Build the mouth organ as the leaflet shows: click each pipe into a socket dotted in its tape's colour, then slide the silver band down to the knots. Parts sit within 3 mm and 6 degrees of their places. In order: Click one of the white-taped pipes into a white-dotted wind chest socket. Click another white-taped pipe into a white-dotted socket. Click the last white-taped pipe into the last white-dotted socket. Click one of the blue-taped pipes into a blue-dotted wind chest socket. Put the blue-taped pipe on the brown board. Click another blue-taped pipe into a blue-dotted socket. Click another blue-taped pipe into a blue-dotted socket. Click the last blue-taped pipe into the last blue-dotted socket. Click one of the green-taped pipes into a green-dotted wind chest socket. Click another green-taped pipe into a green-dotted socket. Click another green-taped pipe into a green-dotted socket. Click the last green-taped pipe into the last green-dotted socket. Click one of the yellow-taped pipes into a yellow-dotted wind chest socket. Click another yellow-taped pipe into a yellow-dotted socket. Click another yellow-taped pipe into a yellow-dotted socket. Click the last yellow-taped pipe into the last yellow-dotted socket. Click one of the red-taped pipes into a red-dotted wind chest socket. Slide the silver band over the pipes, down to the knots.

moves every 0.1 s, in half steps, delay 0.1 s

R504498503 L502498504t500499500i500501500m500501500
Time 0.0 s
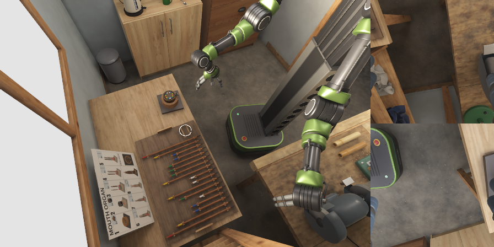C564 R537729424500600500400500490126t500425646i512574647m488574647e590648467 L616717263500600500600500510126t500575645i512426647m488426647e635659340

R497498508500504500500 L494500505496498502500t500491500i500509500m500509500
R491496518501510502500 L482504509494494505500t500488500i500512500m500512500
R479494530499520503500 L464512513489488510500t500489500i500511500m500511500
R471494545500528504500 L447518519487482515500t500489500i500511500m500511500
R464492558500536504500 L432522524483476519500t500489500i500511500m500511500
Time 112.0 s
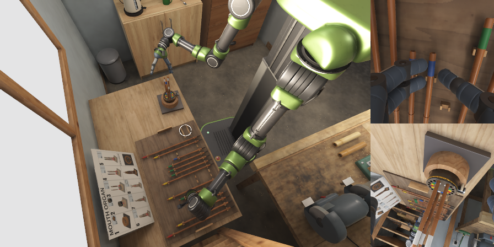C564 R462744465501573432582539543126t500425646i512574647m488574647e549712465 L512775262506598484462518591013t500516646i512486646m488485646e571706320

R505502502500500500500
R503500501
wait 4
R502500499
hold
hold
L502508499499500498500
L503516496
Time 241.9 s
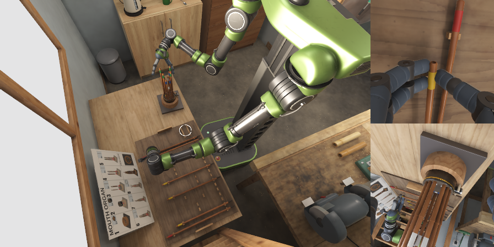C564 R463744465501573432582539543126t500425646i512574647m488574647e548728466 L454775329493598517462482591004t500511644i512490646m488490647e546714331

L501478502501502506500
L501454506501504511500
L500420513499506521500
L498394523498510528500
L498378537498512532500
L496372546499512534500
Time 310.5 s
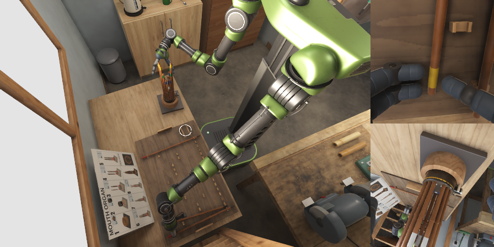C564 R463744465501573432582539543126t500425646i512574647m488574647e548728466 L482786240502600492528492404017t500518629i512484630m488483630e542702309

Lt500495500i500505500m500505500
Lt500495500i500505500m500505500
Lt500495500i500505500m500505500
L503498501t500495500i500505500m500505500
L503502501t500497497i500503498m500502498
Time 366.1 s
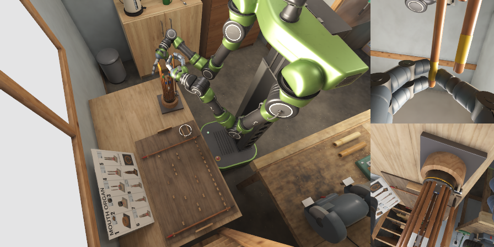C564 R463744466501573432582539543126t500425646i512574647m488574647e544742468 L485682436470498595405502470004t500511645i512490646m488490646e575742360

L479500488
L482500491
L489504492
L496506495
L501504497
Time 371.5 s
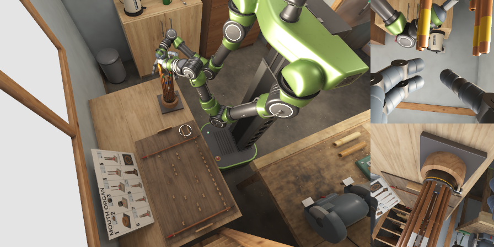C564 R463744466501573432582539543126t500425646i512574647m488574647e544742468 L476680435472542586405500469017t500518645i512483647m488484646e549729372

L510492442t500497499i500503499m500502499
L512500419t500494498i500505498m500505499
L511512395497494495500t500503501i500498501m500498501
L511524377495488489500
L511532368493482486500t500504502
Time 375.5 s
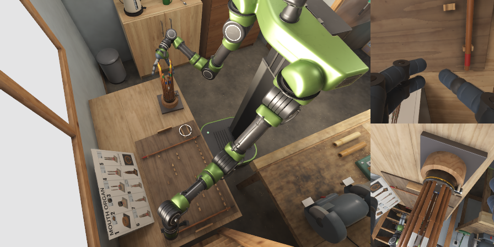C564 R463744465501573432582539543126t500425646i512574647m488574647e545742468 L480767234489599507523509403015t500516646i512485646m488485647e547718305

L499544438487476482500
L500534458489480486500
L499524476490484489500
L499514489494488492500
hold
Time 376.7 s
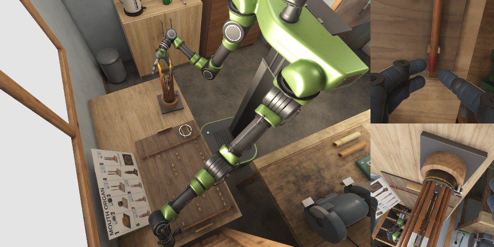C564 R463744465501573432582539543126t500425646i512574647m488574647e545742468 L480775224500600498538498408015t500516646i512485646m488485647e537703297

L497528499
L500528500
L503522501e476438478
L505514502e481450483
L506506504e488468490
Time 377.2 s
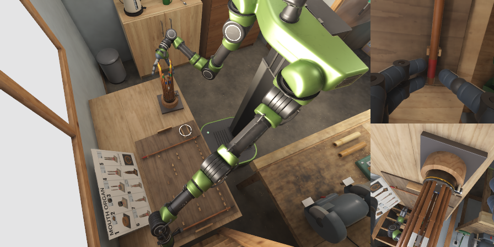C564 R463744465501573432582539543126t500425646i512574647m488574647e545742468 L479781224501600498539498408015t500516646i512485646m488485647e532692293

L504502505
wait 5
L504496505
hold
hold
L504498505t500496500i500504500m500504500e502510504
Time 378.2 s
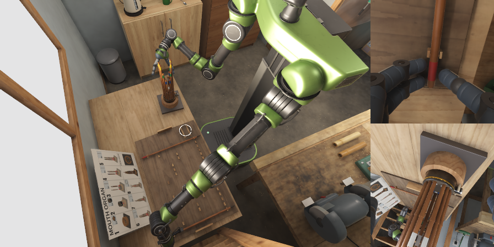C564 R463744465501573432582539543126t500425646i512574647m488574647e545742468 L479782224501600498539498408015t500516646i512485646m488485647e532690293

Lt500495500i500505500m500505500e505518506
Lt500495500i500505500m500505500
Lt500495500i500505500m500505500
L504490503t500500499i500502500m500501500
L504482503t500494497i500504498m500505498
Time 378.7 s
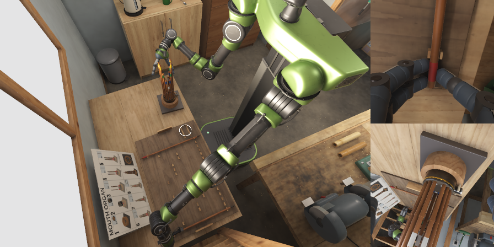C564 R463744465501573432582539543126t500425646i512574647m488574647e545742468 L479781224501600498539498408006t500512646i512489647m488489648e533693294

L504468503t500489495i500508496m500509496
L504458503t500484493i500511495m500512495
L504464503m500511495
Li500511495m500512495
Lt500487494
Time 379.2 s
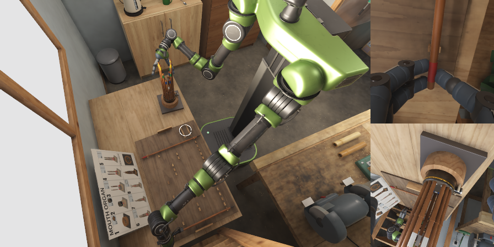C564 R463744465501573432582539543126t500425646i512574647m488574647e545742468 L479776224501600498539498408003t500510645i512490646m488490647e536701297

hold
hold
L504490503
L504482503
L504472503
L503464501
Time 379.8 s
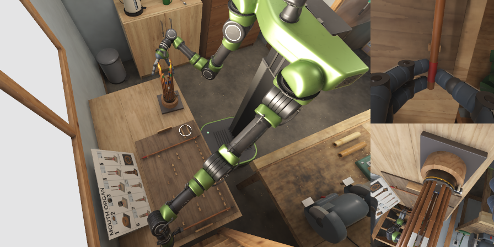C564 R463744465501573432582539543126t500425646i512574647m488574647e545742468 L479774224501600498539498408003t500510645i512490646m488490647e537702297

L502460504502500504500
L501454506501502506500
L497436517502506513500
L490412529501508520500
L483396548501512524500
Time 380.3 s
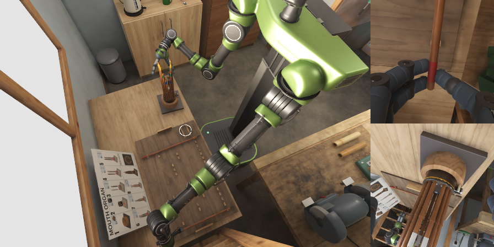C564 R463744465501573432582539543126t500425646i512574647m488574647e545742468 L479765226497600499538500408003t500510644i512490646m488491646e540709300

L478388564501512526500
L474388579502514528500
L469390588502512528500
L467394596504514527500
L466396599504512527500
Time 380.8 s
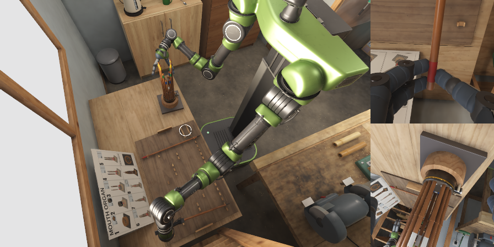C564 R463744465501573432582539543126t500425646i512574647m488574647e545742468 L473743239478597500530507405003t500510644i512490646m488491647e544717307

L466400603503512525500
L467402605503512525500
L467406610503512525500
L467410611503512525500
L468412613503512525500
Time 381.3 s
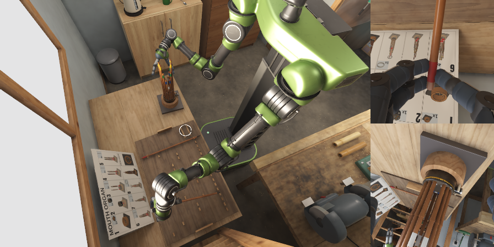C564 R463744465501573432582539543126t500425646i512574647m488574647e545742468 L466723261461592504520513403003t500510644i512490646m488491647e543720314

L469414615501512526500
L470416617501512526500t500488495i500512495
L473418618503512525500
L474420620503512525500
L474422621504514527500
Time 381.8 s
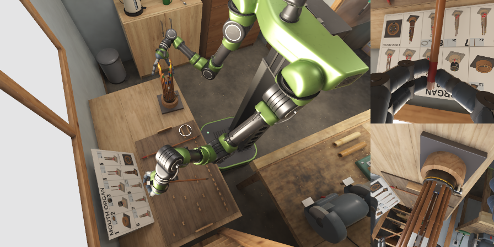C564 R463744465501573432582539543126t500425646i512574647m488574647e545742468 L459706284446583509509516402003t500510645i512490646m488491647e539721322

L475426623502514528500
L478428624502514528500
L479430626502512528500
L482432627502512528500
L482434629502512528500
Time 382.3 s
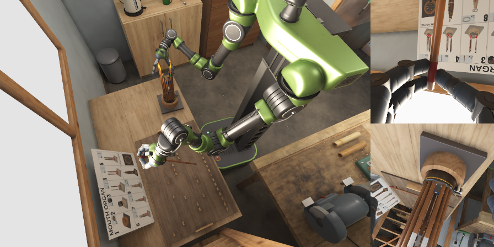C564 R463744465501573432582539543126t500425646i512574647m488574647e545742468 L454691309432572515497518402003t500510645i512490646m488491647e535721332

L482436629502514528500
L485438630502514528500
L486442631502514528500
L490446634503514530500
L492450635503514530500
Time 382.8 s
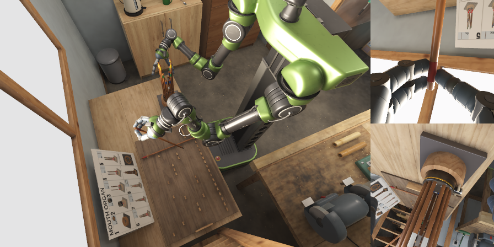C564 R463744466501573432582539543126t500425646i512574647m488574647e545742468 L450678336421557523485518403003t500510645i512490646m488491647e533721345

L495452636503514530500
L497456635501514530500
L498460639502514532500
L501466640502514532500
L506470641503516534500
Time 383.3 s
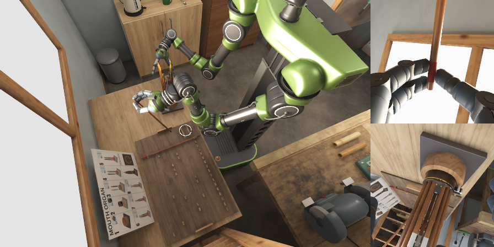C564 R463744466501573432582539543126t500425646i512574647m488574647e544742468 L448669364413539531473515405003t500510645i512490646m488491647e537723360

L510476640503516534500t500489495i500513494
L515482642503516534500
L520488642503516534500
L524496642503516534500
L530504639502516532500
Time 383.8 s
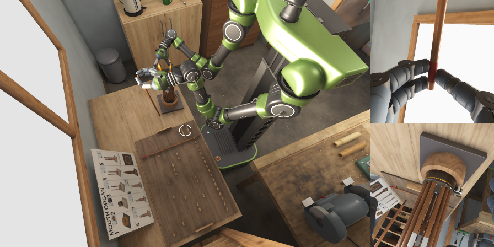C564 R463744466501573432582539543126t500425646i512574647m488574647e545742468 L450664394411518541460508409003t500510645i512490646m488491647e547728371

L533508628501512524500
L538508615
L536508596
L532508580
L527506560
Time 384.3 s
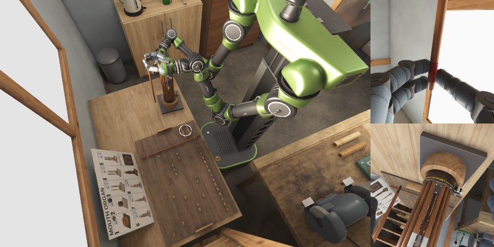C564 R463744466501573432582539543126t500425646i512574647m488574647e544742468 L456666418412507546454503411003t500510645i512490646m488491646e556731379

L522504545
L517502525
hold
hold
hold
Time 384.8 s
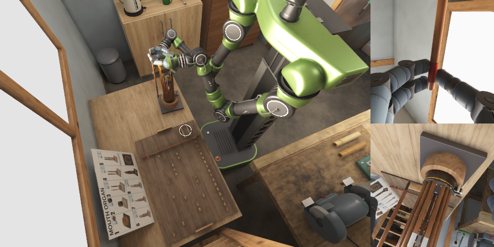C564 R463744466501573432582539543126t500425646i512574647m488574647e544742468 L460667425412507546454503411003t500510645i512490646m488491646e558730381

L502498499
hold
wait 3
L505498496i500512495m500512494
L504498494
hold
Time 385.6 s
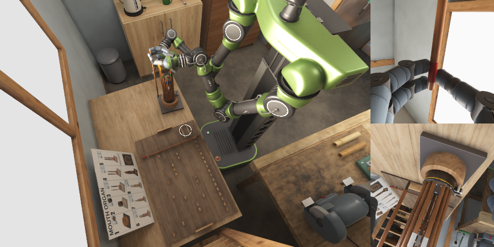C564 R463744466501573432582539543126t500425646i512574647m488574647e545742468 L459667425412507546454503411003t500510645i512490646m488491646e558730381

hold
hold
L505498502499500498500
L506498504498500496500
L507498505497500493500
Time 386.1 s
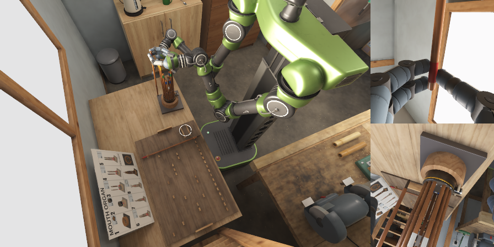C564 R463744466501573432582539543126t500425646i512574647m488574647e544742468 L460667425412508546454503411003t500511645i512491646m488491646e557730381

L508496507496500491500
L507496505497500488500
L507496505497500490500
hold
Lt500490495i500507497m500506497
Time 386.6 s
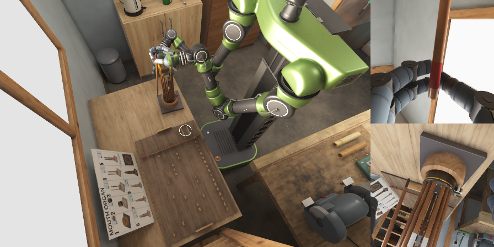C564 R463744466501573432582539543126t500425646i512574647m488574647e544742468 L460666427412514546454504411000t500505642i512497643m488497643e555728384

Lm500504499
Lt500504503i500497503m500496503
Lt500502503i500498503m500498503
Lt500501503i500500502m500500502
Lt500502501i500499501m500499501
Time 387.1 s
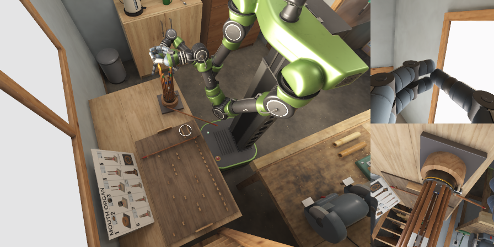C564 R463744466501573432582539543126t500425646i512574647m488574647e545742468 L461667427412515546454504411000t500506645i512495646m488495646e555728384

Lt500495497i500505498m500505498
Lt500489494i500509496m500509496
Lt500486493i500511495m500511495
Lt500492497i500507497m500507497
Lt500499501i500501500m500501500
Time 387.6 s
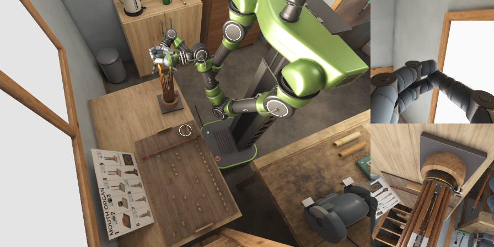C564 R463744466501573432582539543126t500425646i512574647m488574647e545742468 L461667427412515546454504411000t500503643i512497645m488497645e555728384

Lt500501501i500500501m500500501
hold
Lt500499499i500502499m500502499
Lt500498500i500502499m500502499
hold
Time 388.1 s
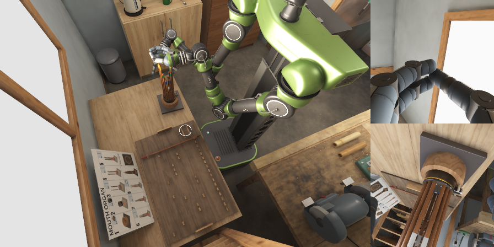C564 R463744466501573432582539543126t500425646i512574647m488574647e544742468 L461667427412515546454504411000t500505645i512496646m488496646e555728384

hold
L508492494t500500499i500500499m500500499
L517484489504500500500t500505500i500495500m500495500
L515478486511500499500t500510500i500490500m500490500
L502480486521500497500t500511501i500489501m500489501
L482488486530498494500
L463496487540498492500
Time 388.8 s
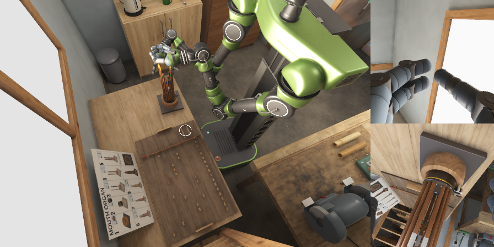C564 R463744466501573432582539543126t500425646i512574647m488574647e544742468 L462664425413512547454511412010t500514645i512487647m488487647e554727384

L449504487546496489500
L441510484549496487500
L438514481549494487500
L438516477549492487500
L438518472548490485500
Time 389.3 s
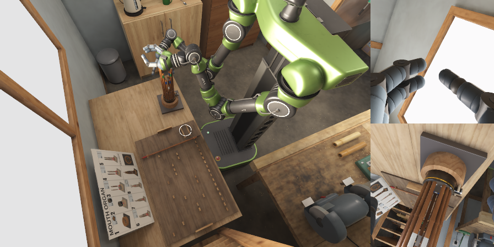C564 R463744466501573432582539543126t500425646i512574647m488574647e545742468 L450665423412504547459542419015t500517646i512485647m488485647e548725381

L436522469548488485500
L436524464548488485500
L437528462547486486500
L439530456546486484500
L441532456546484484500
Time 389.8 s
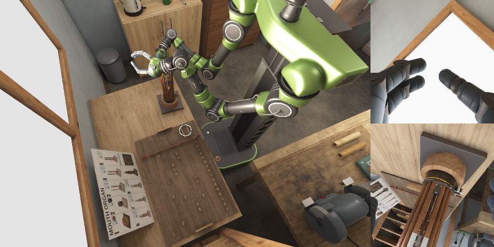C564 R463744466501573432582539543126t500425646i512574647m488574647e545742468 L437670416408499540471571435015t500517646i512485647m488485647e543723377

L443534452545482483500
L443538447545480483500
L447540446545480483500
L448542443543480483500
L451544441542478482500
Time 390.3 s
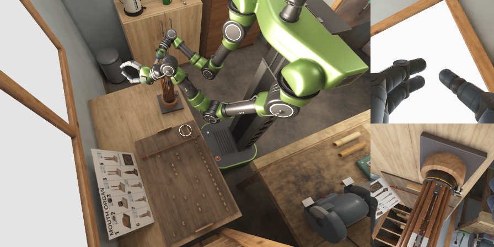C564 R463744466501573432582539543126t500425646i512574647m488574647e545742468 L424678406404499527488590459015t500517646i512485647m488485647e538721373

L453544440542478482500
L456546437542476482500
L458548436540476483500
L461552434540474483500
L466554434540474481500
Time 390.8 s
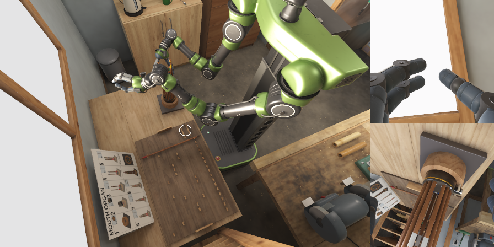C564 R463744466501573432582539543126t500425646i512574647m488574647e545742468 L414688394401506512504599486015t500517646i512485647m488484647e534719368

L470554434540474481500
L472554433540472481500
L477556434538472482500
L478558433537472480500
L483560433537470480500
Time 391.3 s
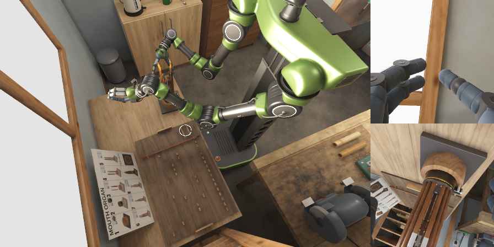C564 R463744466501573432582539543126t500425646i512574647m488574647e545742468 L407699381402518496517597515015t500517646i512485647m488484647e531717363

L485560432537470480500
L490560434537470480500
L493560435534470479500
L495562436534468479500
L499562438534468479500
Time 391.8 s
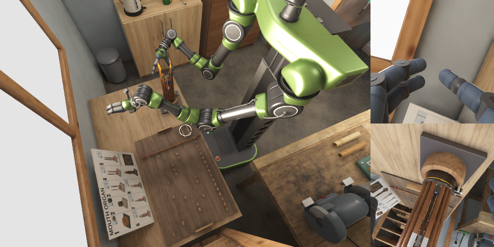C564 R463744466501573432582539543126t500425646i512574647m488574647e545742468 L404711368407533483524588541015t500517646i512485647m488484647e529716359

L503562438534468479500
L507562441534468479500
L509562440534468479500
L512562443533468477500
L515562444532466478500
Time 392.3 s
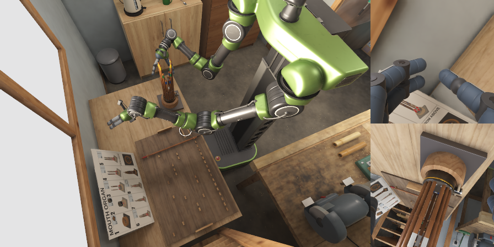C564 R463744466501573432582539543126t500425646i512574647m488574647e545742468 L404725356419552474524571566015t500517646i512485647m488484647e526714353

L518560447532466478500
L522560449532466478500
L526560452531466476500
L526558454531466476500
L527556456531466476500
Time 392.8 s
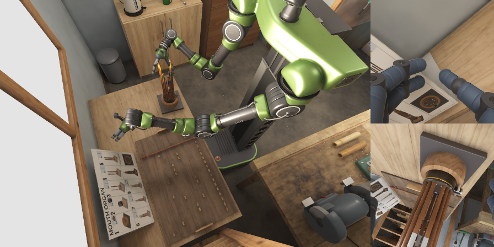C564 R463744466501573432582539543126t500425646i512574647m488574647e545742468 L408739344437572470515549586015t500517646i512485647m488484647e525712347

L530554457531466476500
L532554460531466476500
L535554463531466476500
L536554465531466476500
L538552468530466474500
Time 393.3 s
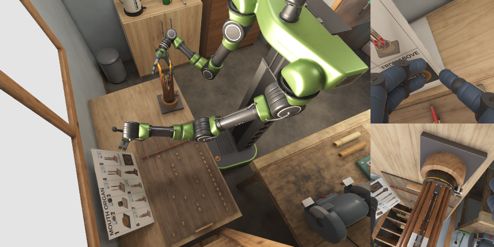C564 R463744466501573432582539543126t500425646i512574647m488574647e545742468 L415751336458587474500529596015t500517646i512485647m488484647e524710341

L539550470530466474500
L540548472528466475500
L541546474528466475500
L542546477528466475500
L545548478530466474500
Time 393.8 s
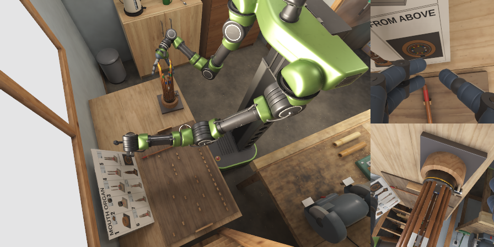C564 R463744466501573432582539543126t500425646i512574647m488574647e545742468 L422762331480597485480511597015t500517646i512485647m488484647e523708336

L542548482526468476500
L539546483523472478500
L532544489518478482500
L527542491514484487500
L518532496508490494500
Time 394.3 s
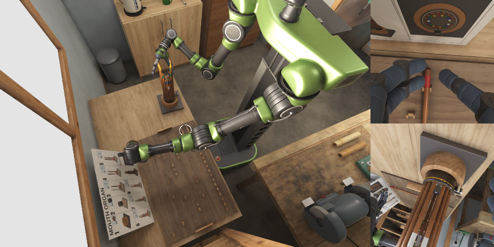C564 R463744466501573432582539543126t500425646i512574647m488574647e545742468 L430771328496600498462500593015t500517646i512485647m488484647e523707332

L513518498505494497500
L506506499
hold
hold
hold
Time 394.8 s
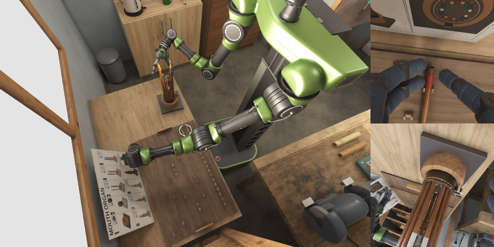C564 R463744466501573432582539543126t500425646i512574647m488574647e545742468 L432775328499600502458498591015t500517646i512485647m488484647e523707331

L510498502500502500500
L518500505498504501500
L524504508498506501500
L527508509500506500500
L522512509
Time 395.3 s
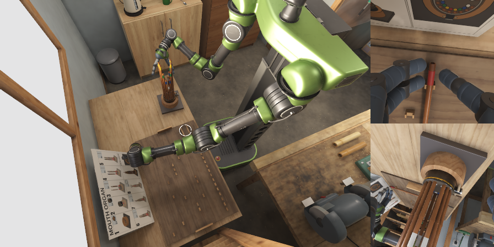C564 R463744466501573432582539543126t500425646i512574647m488574647e545742468 L434776329499600501460498592015t500517646i512485647m488484647e526711332

L517518507500504500500
L511520504
L505522502
L504520500
L502514499
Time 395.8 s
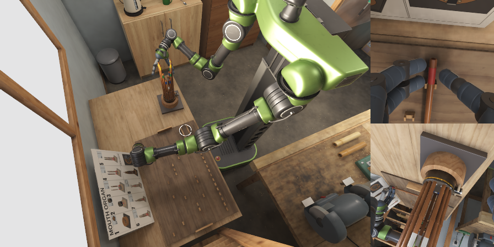C564 R463744466501573432582539543126t500425646i512574647m488574647e545742468 L436780329499600501462498592015t500517646i512485647m488484647e527712332

L502508499
hold
hold
hold
Lt500496500i500505500m500505500
Lt500495500i500506500m500506500
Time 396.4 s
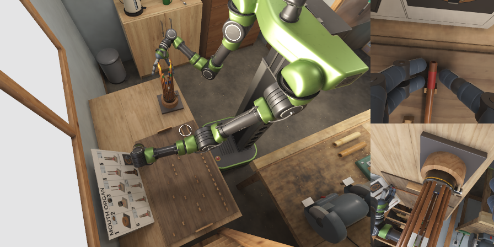C564 R463744466501573432582539543126t500425646i512574647m488574647e545742468 L436781329499600501462498592014t500516646i512485647m488485647e527712332

Lt500495500i500506500m500506500
Lt500495500i500506500m500506500
Lt500497499i500503499m500503499
Lt500492496i500507496m500507496
Lt500487493i500511494m500511494
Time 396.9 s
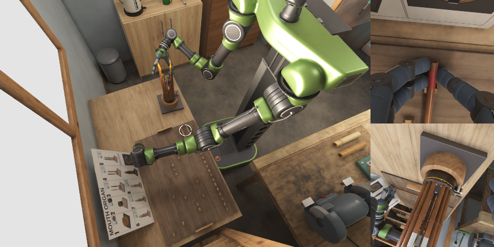C564 R463744466501573432582539543126t500425646i512574647m488574647e545742468 L436781329499600501462498592005t500512646i512490647m488490647e527712332

Lt500485492i500512494m500512494
Lt500486493
hold
Lt500487494
hold
L504496498
L504488498
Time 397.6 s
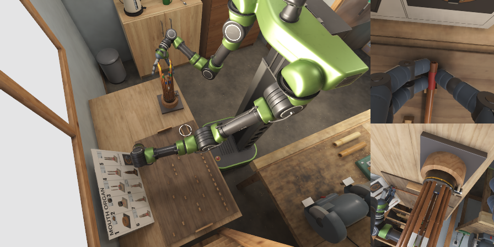C564 R463744466501573432582539543126t500425646i512574647m488574647e545742468 L436781329499600501462498592004t500511644i512490646m488490646e527712332

L504480498
L503470501
L503464501
L503460501
L502464499
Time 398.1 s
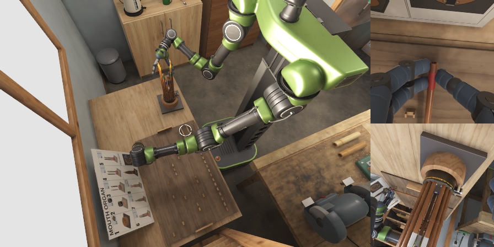C564 R463744466501573432582539543126t500425646i512574647m488574647e545742468 L436776329499600501462498592004t500511644i512490646m488490646e528713332

L502470499
L502478499
hold
hold
hold
